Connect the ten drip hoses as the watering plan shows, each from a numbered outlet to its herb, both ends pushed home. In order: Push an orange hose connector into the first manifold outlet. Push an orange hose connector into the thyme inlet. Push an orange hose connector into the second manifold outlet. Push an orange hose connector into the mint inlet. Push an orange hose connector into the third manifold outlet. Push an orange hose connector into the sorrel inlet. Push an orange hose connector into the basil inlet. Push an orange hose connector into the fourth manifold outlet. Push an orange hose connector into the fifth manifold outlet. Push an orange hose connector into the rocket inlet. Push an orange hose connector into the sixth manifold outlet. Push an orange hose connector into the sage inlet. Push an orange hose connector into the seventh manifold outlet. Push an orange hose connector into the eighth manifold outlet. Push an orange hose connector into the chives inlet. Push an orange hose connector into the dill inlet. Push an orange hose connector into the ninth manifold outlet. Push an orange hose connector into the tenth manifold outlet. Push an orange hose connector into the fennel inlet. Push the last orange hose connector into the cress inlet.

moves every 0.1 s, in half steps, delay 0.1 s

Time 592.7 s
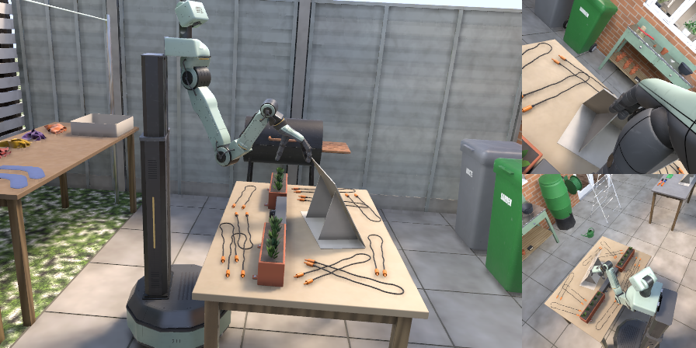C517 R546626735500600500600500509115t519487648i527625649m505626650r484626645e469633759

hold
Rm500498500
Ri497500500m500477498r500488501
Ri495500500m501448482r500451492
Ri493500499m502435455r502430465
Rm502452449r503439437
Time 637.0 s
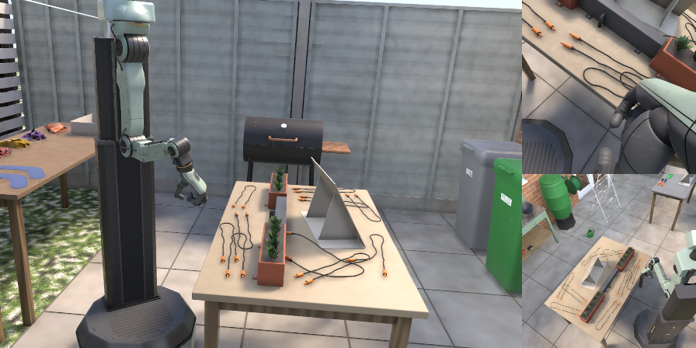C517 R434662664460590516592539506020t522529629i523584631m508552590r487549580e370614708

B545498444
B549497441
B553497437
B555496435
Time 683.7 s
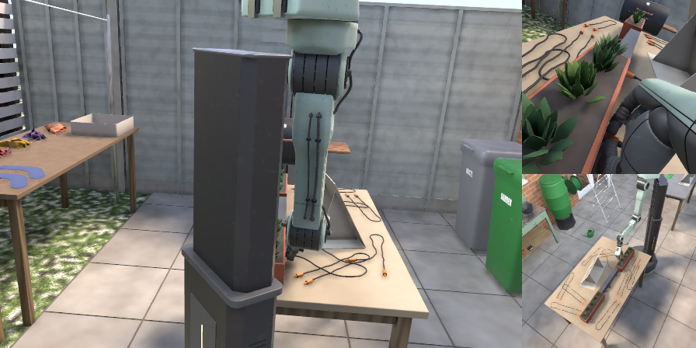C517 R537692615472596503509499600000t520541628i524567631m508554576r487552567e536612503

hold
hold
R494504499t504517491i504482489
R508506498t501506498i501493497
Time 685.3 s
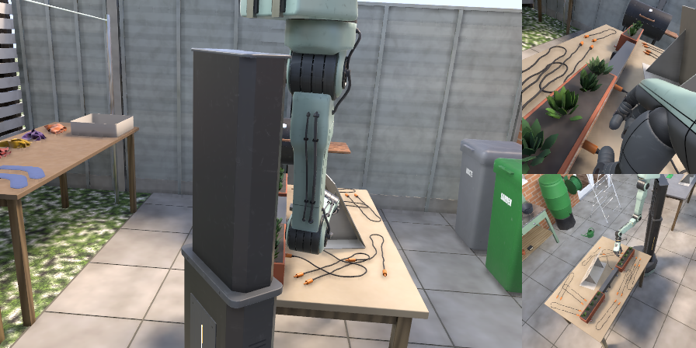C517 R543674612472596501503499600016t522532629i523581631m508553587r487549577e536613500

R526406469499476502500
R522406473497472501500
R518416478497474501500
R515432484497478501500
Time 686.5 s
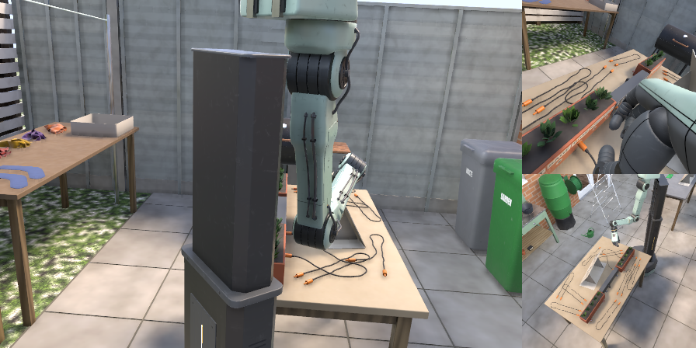C517 R551644603473596493474500596015t522532628i523580631m508553590r487549579e541612505

B528500516
B539501523
B546501527
B546501527
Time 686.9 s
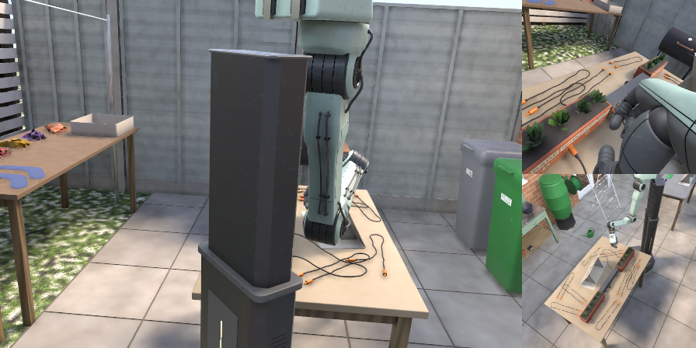C517 R554643612473596491468500595015t522532628i523580631m508553590r487549579e549612512

R497500500 B541501524
B531501518
R497496495 B517500509
hold
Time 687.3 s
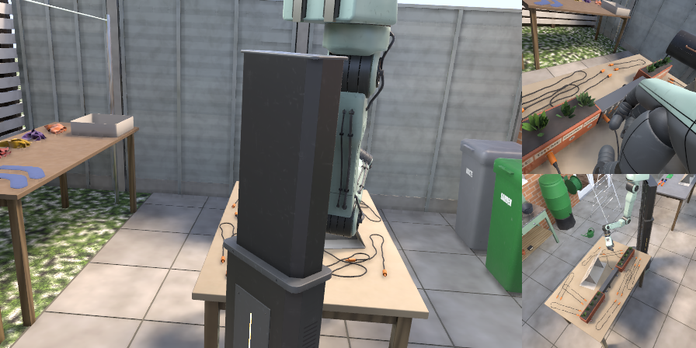C517 R559644624473596489462500593015t522532628i523580631m508553590r487549579e561612524

R497498495
hold
hold
hold
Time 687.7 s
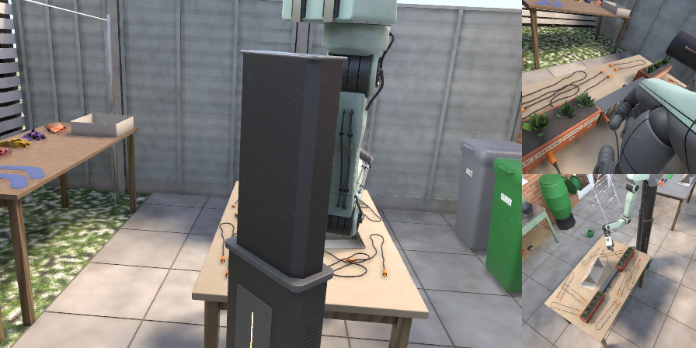C517 R559643623474596490462500593015t522532628i523580631m508553590r487549579e562612525

hold
R500506500e500508500
R498518499e500520500
R498532499e500534500
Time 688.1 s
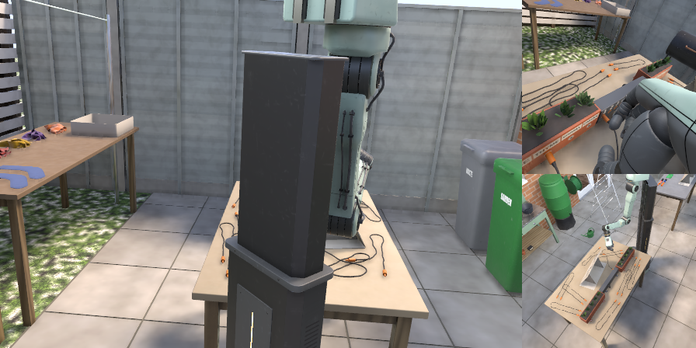C517 R559645624474596490462500593015t522532628i523580631m508553590r487549579e562612525

R500544500e498542499
R502554501e500544497
R500550500e500542497
R500542497e498540499
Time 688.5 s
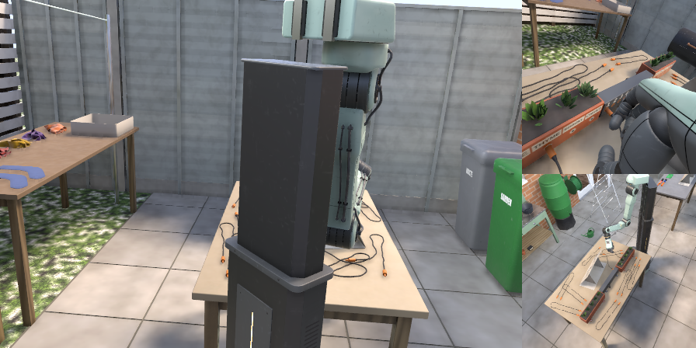C517 R559656624473596489462500593015t522532628i523580631m508553590r487549579e562621525

R500538497e500540500
R500540500e500540500
R502542501e500540500
R502540501e500540500
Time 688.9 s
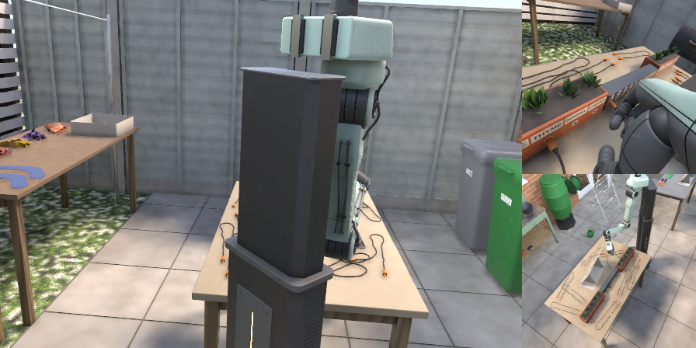C517 R559665624474596489462500593015t522532628i523580631m508553590r487549579e562630525

R500538500e500540500
R498536499e500540500
R500538500e500540500
R500536500e502540501
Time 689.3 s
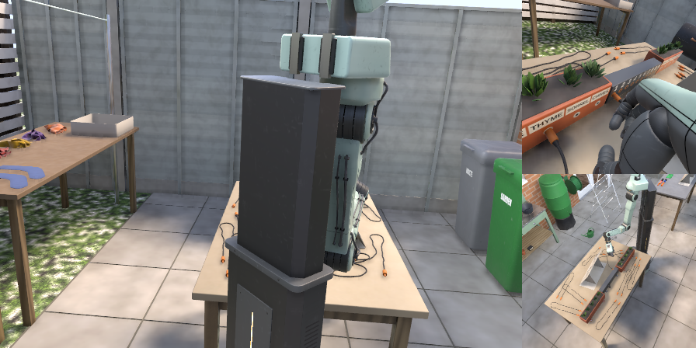C517 R559673624474596490462500593015t522532628i523580631m508553590r487549579e562639525

R500526500e500540503
R500514500e500524503
R500504500
hold
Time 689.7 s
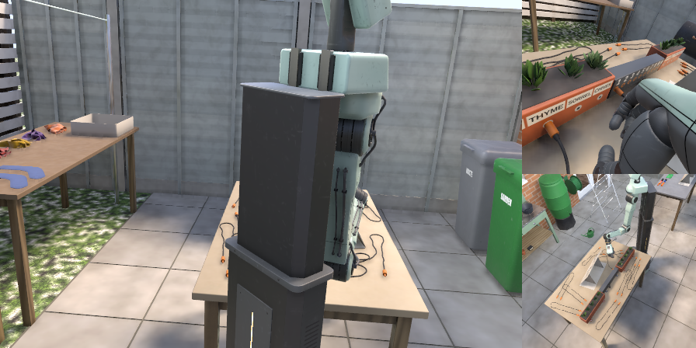C517 R559678624474596490462500593015t522532628i523580631m508553590r487549579e562646525

hold
hold
R497502485498500499500t500501500i500498499
R494504467498502496500
R490510448499502494500t501506498i501493497m500500497r500500498
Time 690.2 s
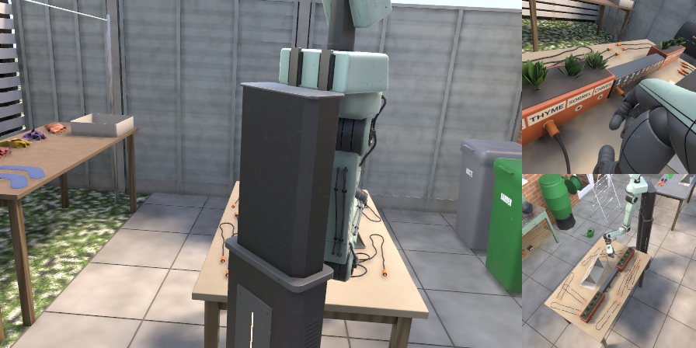C517 R559678622474596489462500593015t522533628i523580631m508553590r487549579e562646524

R486516435498502493500t500501500i500499500m500499500r500500501
R481522422495504493500t501504499i501496499m500500499r500500499
R479524418494504495500t500498501i500502501m500500502r500500501
R481524431494502495500t500499501i500502501
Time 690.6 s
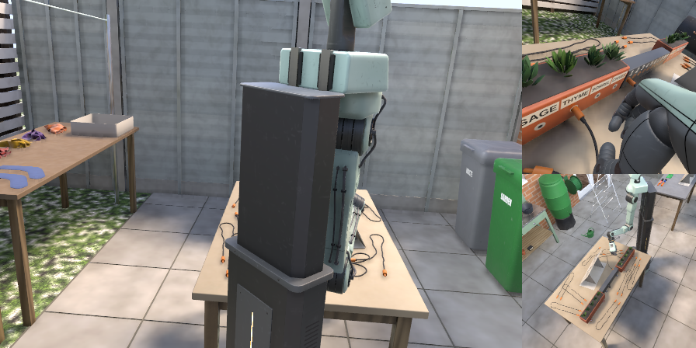C517 R556681608478597488465504594009t522536628i524576629m508552589r487548579e557648510

R485526446494502495500
R491526467
R495524483
R499516494498500499500
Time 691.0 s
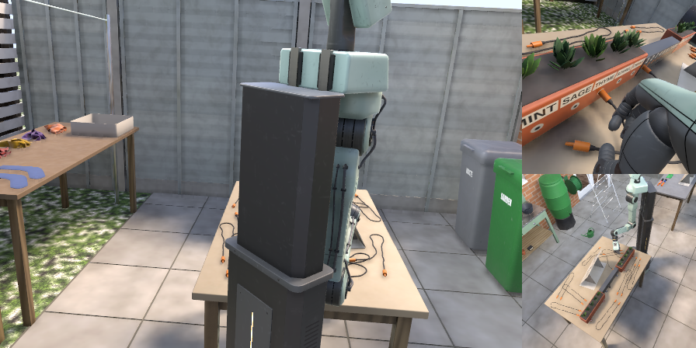C517 R553687596481597485467508594011t522535629i524578630m508552590r487549579e552648498

hold
hold
R490510497500492500500
R478522492500486500500
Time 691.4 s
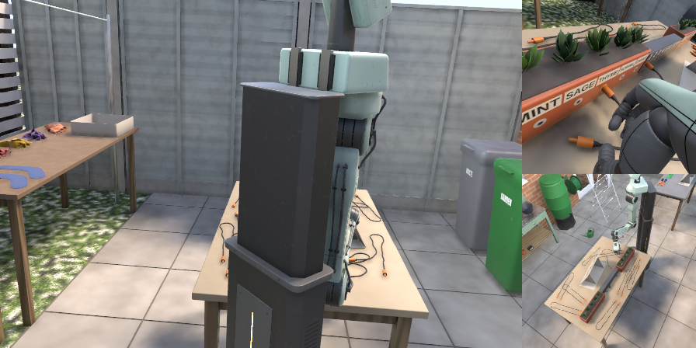C517 R553689595482597485467509594012t522535629i524578630m508552590r487549579e552648497

R474528491500482500500
R475528493500482500500
R485526496
R493524497
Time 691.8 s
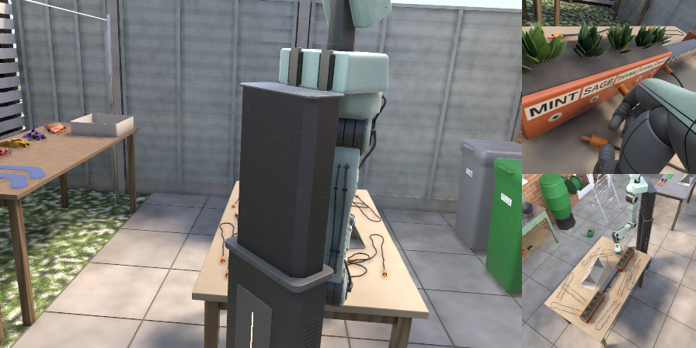C517 R548695594484597482456509589012t522535629i524578630m508552590r487549579e552648497

R497520497
R500514500
hold
hold
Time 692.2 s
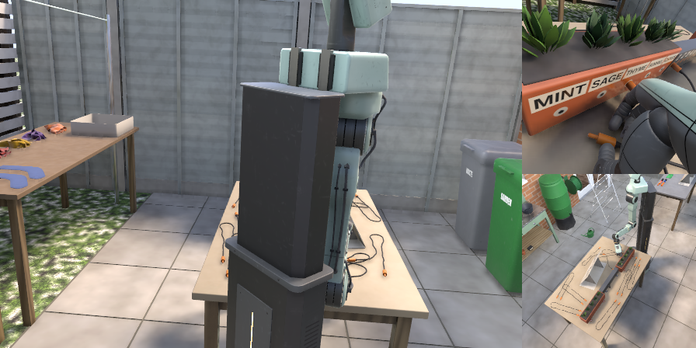C517 R547699593484597482455509589011t523535629i524578630m508553590r487549579e552648496

hold
Rt500502500i500498500
Rt499505500i500495500
hold
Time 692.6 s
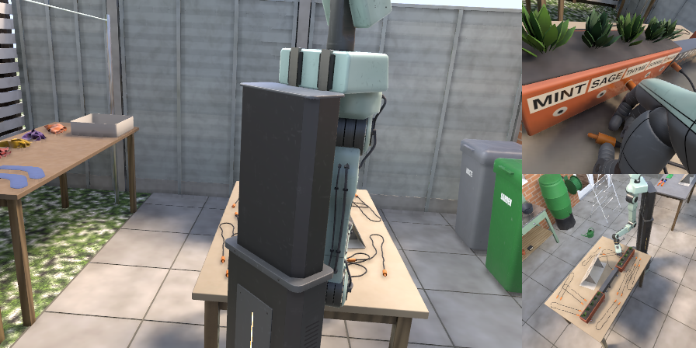C517 R547699593484597482455509589011t523535629i524578630m508552590r487549579e552648496

Rt499503500i500495500
Ri501495500
hold
Rt500501500i500495500
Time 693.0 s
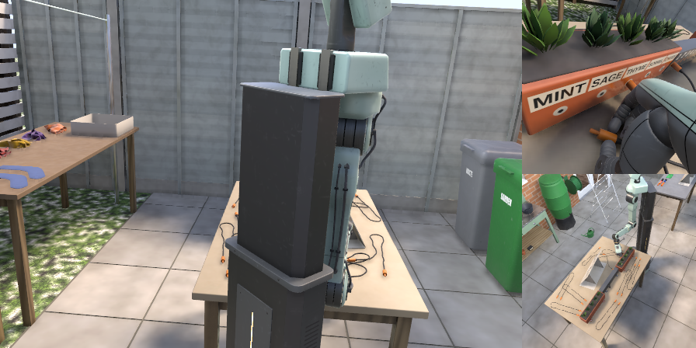C517 R547699593484597482455509589003t522540629i524572630m508552590r487549579e552648496

Rt501500499i500499499
Rt501504498i501497498m500500497r500500498
Rt501507496i501494496m500499496r500500496
hold
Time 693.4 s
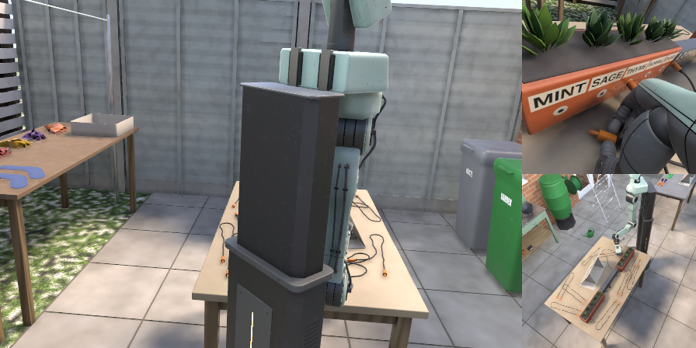C517 R547699593484597482455509589003t522540628i524570630m508553589r487549579e552648496

R500496500t501508497i501492497m500500496r500500496
R500492500m500500496r500500497
R500484500m500500496r500500497
R500478500t501508497m500500496r500501497
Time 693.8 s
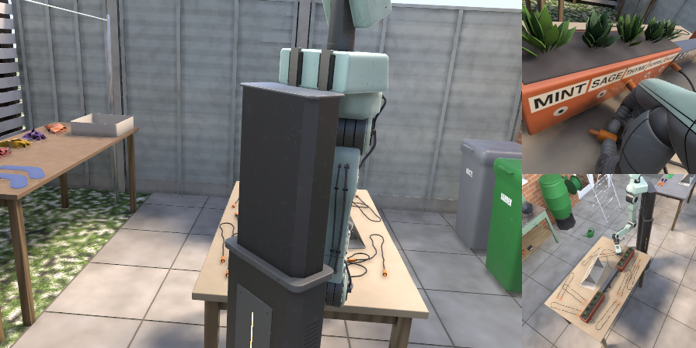C517 R547698593484597482455509589000t522541628i524569630m508552584r487549574e552648496

R500472500m500500496r500501497
R500468500
R500470500m500500497r500501497
R500476500
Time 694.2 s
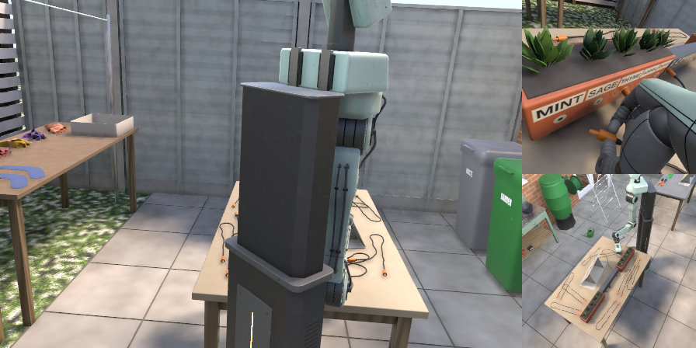C517 R547692593484597482455509589000t522541628i524569630m508552579r487550571e552648496

R500486500m500501498r500501498
hold
hold
R514488499502502501500m500501499r500501499
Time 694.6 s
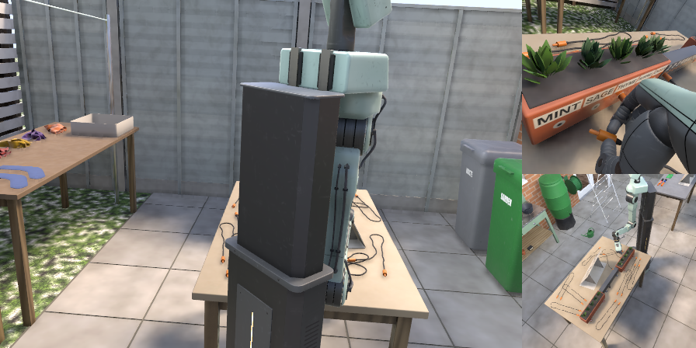C517 R547689593484597482455509589001t522541628i524569630m508553577r487551568e552648497

R531476497503506503500
R549470496506510502500
R568468496506512502500
R581462496506512499500
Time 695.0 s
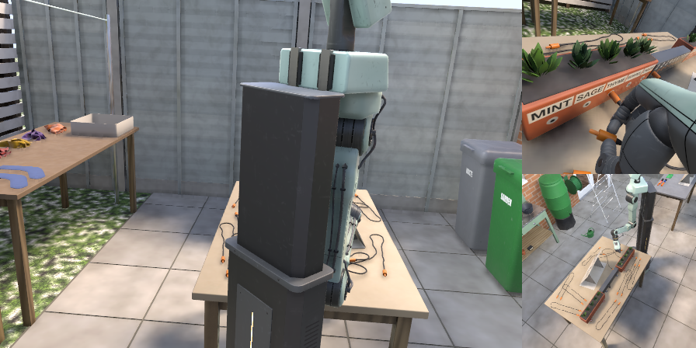C517 R553685593482597486459506591001t522541628i524569630m508554576r487552567e552648497

R587458498506512499500
R588458499506514499500
R590456501507514498500
R588454499507512498500
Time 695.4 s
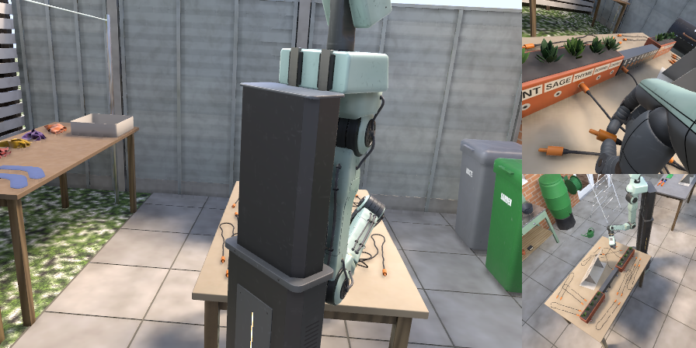C517 R572676592480598493468500595001t522541628i524569630m508554576r487552567e553649501

R588450499506512499500
R585448500504512498500
R585448500504512498500
R584448498504512498500
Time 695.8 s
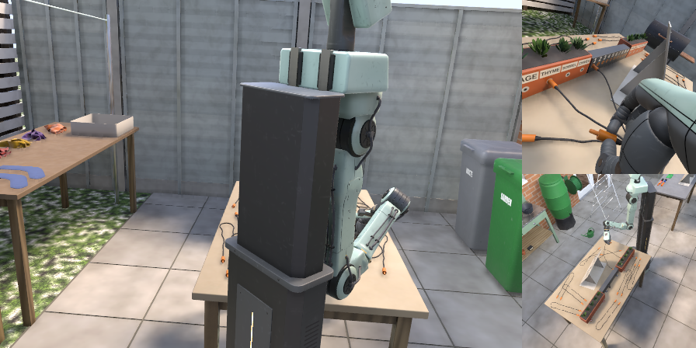C517 R591665592480598500478495597001t522541628i524569630m508554576r487552567e559648509

R583450496504510498500
R573458495501508498500
R561468495500506500500
R544480497501504498500
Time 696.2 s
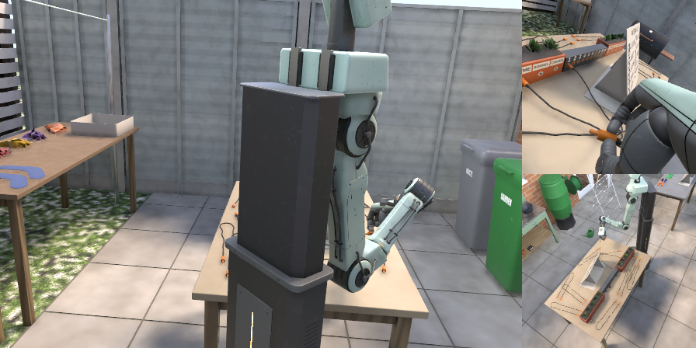C517 R609654591481598505485492599001t522541628i524569630m508554576r487552567e571647516

R530490498
R516494500500502500500
R506498499
hold
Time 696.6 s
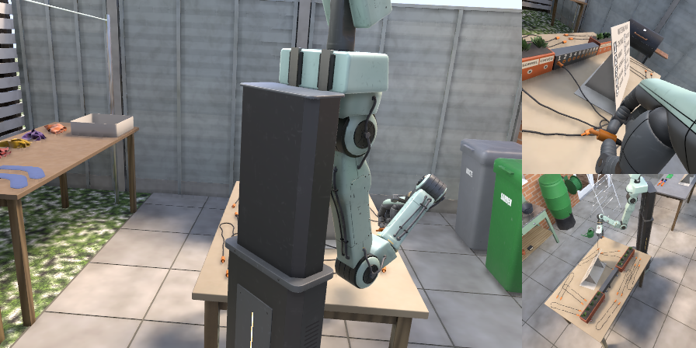C517 R616651591481598506488491599001t522541628i524569630m508554576r487552567e576645518

hold
hold
hold
hold
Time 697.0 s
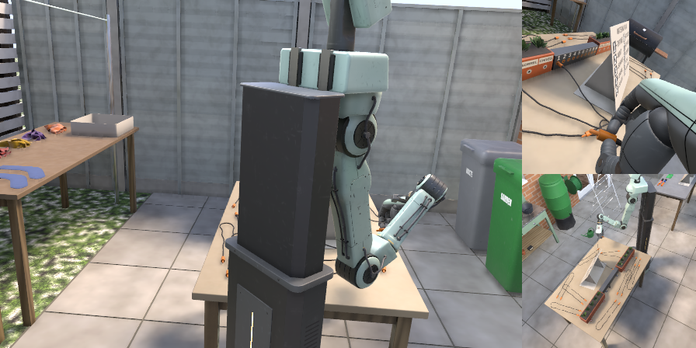C517 R616651591481598506488491599001t522541628i524569630m508554576r487552567e576645518

R480504502
R459508506
R441514512498498499500
R430518520
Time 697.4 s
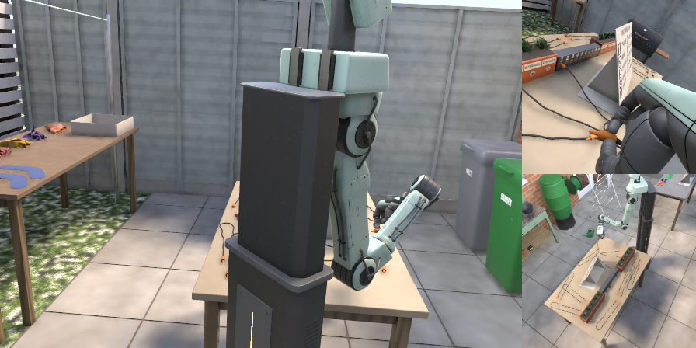C517 R610653592481598506488492599001t522541628i524569630m508554576r487552567e573646517

R419522530498498499500
R411522533497498497500
R407520535497496497500
R405518534497496497500
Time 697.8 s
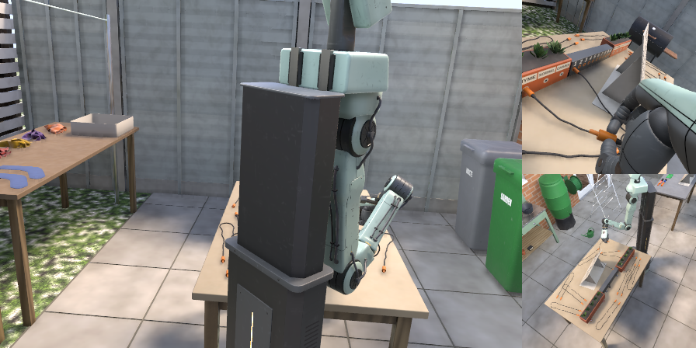C517 R592657598483598503485495599001t522541628i524569630m508554576r487552567e563648513

R405518531496496499500
R408518528496496499500
R421516524
R437514521500498500500
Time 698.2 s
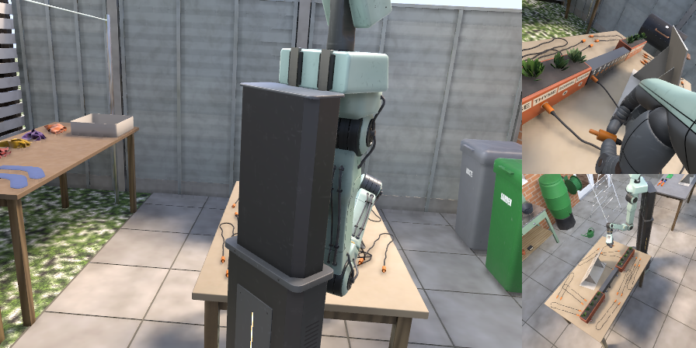C517 R572661605485599498482499598001t522541628i524569630m508554576r487552567e558648510

R453512516499498502500
R470508514
R485504509500500500500
hold
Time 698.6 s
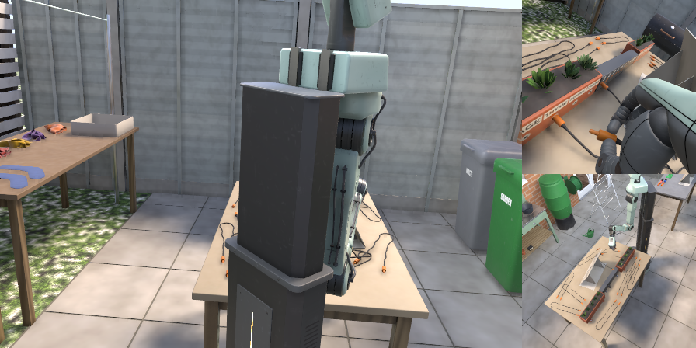C517 R563664608485599497481500598001t522541628i524569630m508554576r487552567e556648510

R500498500502500501500
hold
hold
hold
